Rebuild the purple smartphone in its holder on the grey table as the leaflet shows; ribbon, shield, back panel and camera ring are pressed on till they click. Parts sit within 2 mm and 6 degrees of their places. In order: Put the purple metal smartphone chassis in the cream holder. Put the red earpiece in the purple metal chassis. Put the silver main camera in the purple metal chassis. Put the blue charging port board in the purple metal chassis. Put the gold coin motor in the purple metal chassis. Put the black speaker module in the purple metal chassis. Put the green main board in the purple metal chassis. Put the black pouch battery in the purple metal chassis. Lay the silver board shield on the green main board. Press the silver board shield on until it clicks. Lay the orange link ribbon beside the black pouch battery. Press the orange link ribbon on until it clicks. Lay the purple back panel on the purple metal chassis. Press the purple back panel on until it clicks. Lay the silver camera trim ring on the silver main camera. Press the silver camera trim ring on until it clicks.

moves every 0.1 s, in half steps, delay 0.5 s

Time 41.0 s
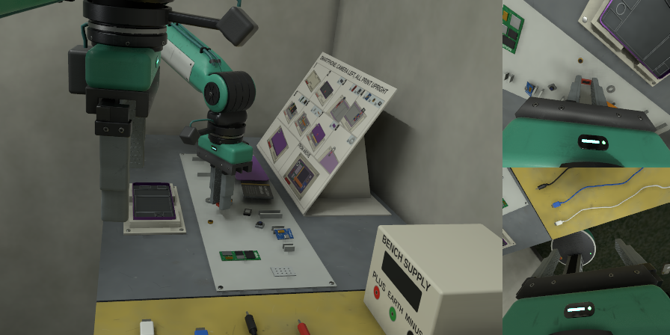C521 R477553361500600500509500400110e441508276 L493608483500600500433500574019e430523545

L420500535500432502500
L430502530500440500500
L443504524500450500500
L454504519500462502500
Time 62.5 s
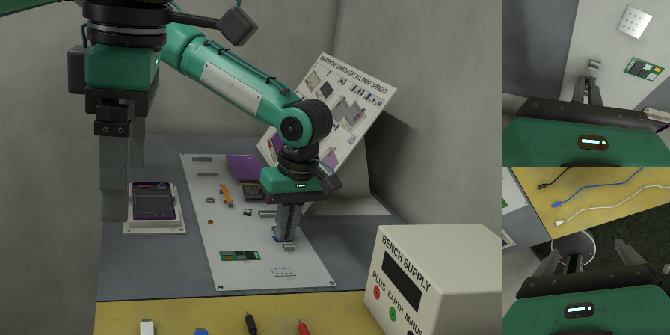C521 R477553361500600500509500400110e441508275 L526614464496600509406500465008e452531506

L413484508500506502500
L401486507500508500500
L394492508500508500500
L392494508500508502500e456502555
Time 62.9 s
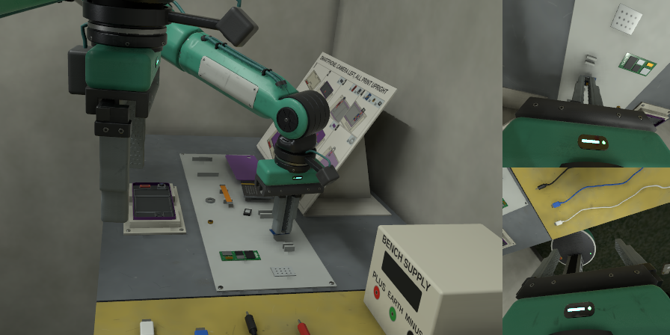C521 R477553361500600500509500400110e441508275 L522609464497600509406500465008e450530514

L392498508500508502500e456500551
L393500506500506502500e455502545
L401502507500506502500
L411504506500506502500
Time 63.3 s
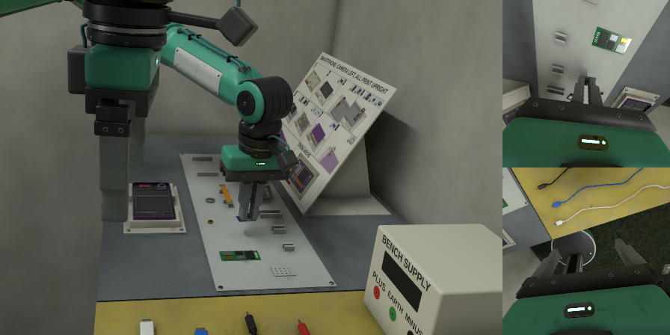C521 R477553361500600500509500400110e441508275 L503606465497600509405500469008e440532527

L425504506500506502500
L441506503
L457508503500502500500
L470508503500502500500
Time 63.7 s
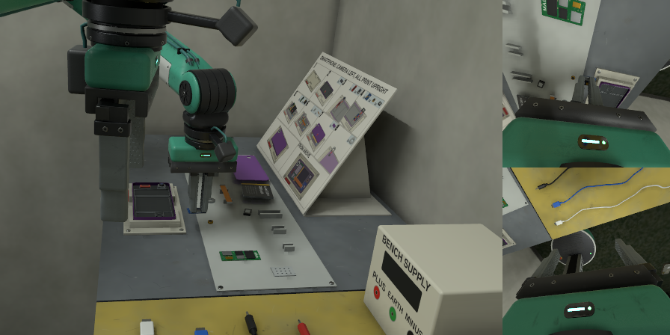C521 R477553361500600500509500400110e441508276 L479606467497600510403500475008e430532538

L482508502
L492508501
L498506500
L500502500
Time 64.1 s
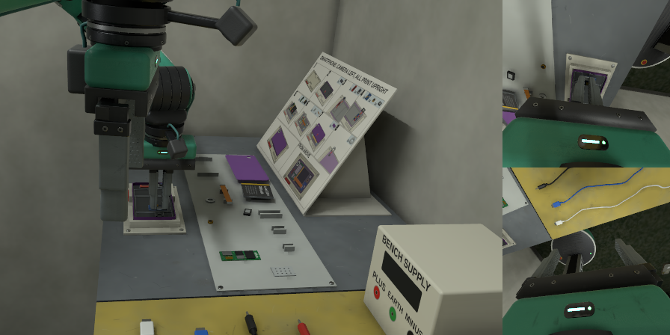C521 R477553361500600500509500400110e441508276 L466607468497600510402500478008e423533542

hold
hold
hold
hold
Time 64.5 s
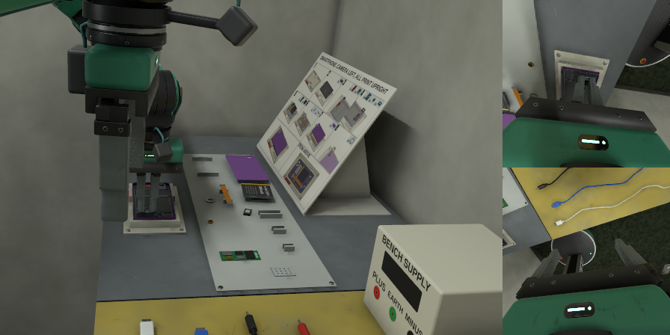C521 R477553361500600500509500400110e441508276 L464609468497599510402499478008e422534542

hold
L500500500
hold
L498498500
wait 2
L498502500
L498506500
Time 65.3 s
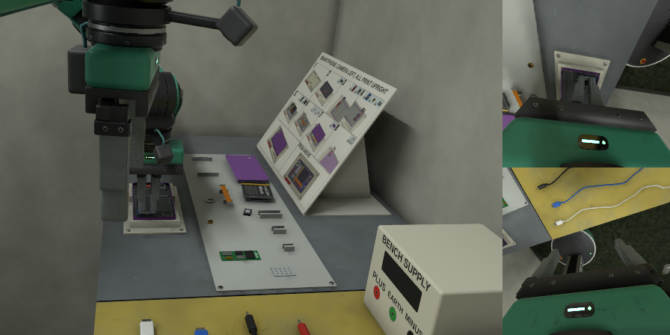C521 R477553361500600500509500400110e441508276 L464609468497599510402499478008e422534542

L496508500
L496506500
L498504500
hold
hold
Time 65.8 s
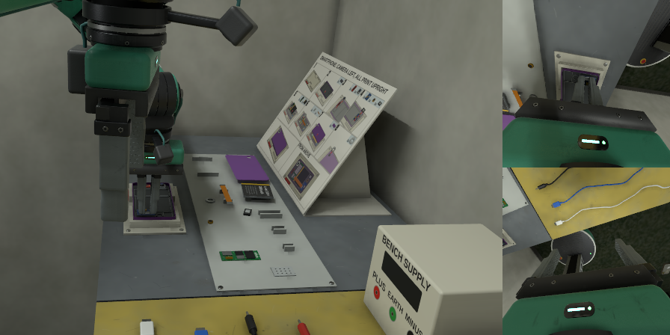C521 R477553361500600500509500400110e441508276 L464610468497599510402499478008e422534542

L498498500500502500504
hold
L498498500500500500500
L498492502
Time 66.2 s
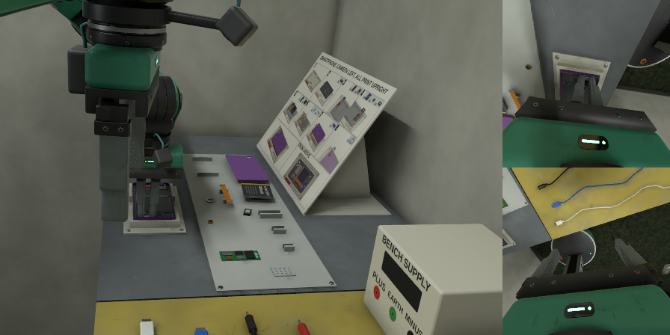C521 R477553361500600500509500400110e441508276 L464611468497599510402499478008e422535542

L502482502
L518476504498500500500
L537476508496500500503
L561482515494500499500
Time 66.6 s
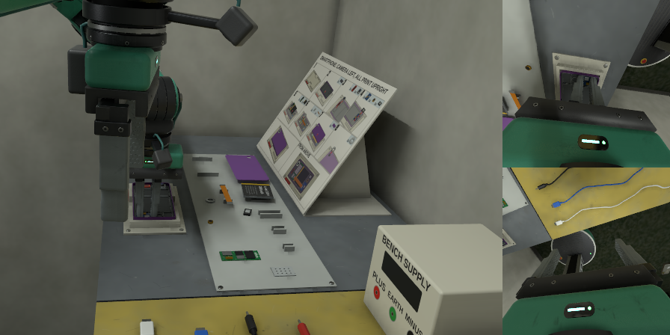C521 R477553361500600500509500400110e441508276 L464611468497599510402499479012e422535542

L580492519492500497500
L586500520492500497500
L581506517492498497500
L565508513492498497500
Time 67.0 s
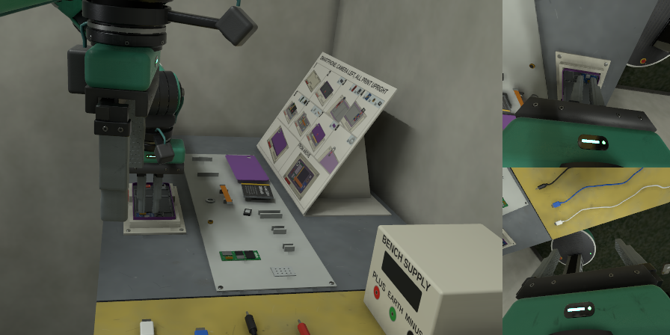C521 R477553361500600500509500400110e441508276 L466607468497600509402499479012e424533542

L545510511494500497500
L523512507
L508514503
L500510500
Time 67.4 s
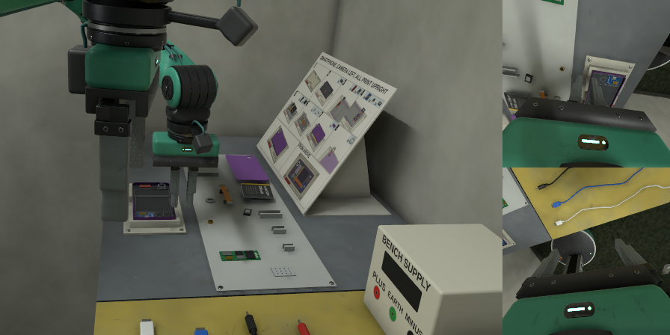C521 R477553361500600500509500400110e441508276 L485607472498600503402499478015e428531540

L498504500
hold
hold
hold
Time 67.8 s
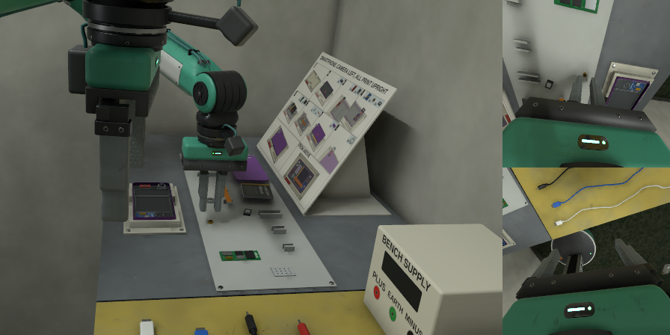C521 R477553361500600500509500400110e441508276 L492609474499600500402499478015e430531538

L498502500
L498508500
L498514500e504500496
L498516502
L500512502
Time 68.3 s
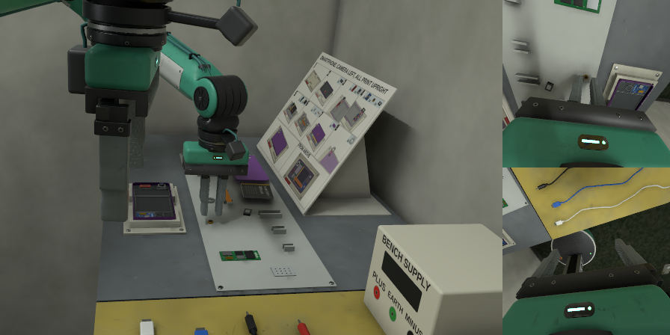C521 R477553361500600500509500400110e441508276 L492610474499600500402499478015e430532538

L498506500
L498502500
hold
hold
